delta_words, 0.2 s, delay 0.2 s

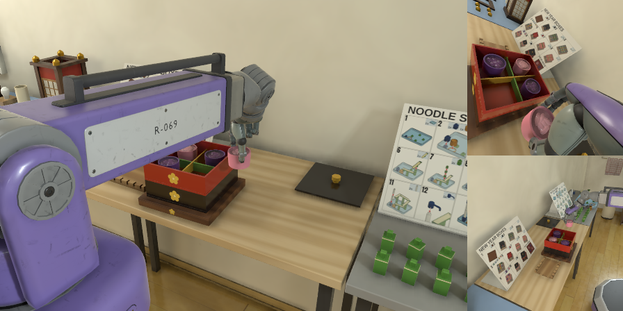R 12 436 885, 1 100 -1, -16 1 99, 52, tips 15 13 122, 24 80 123, 6 80 123, -8 29 66, -17 31 58. Base. Camera 619, 0 45 89, 100 0 0

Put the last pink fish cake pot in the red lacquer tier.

R left 91 up 11 away 19 ccw 9 close 15t500506499i500495500m500496499r500500498l501500499 B500500500
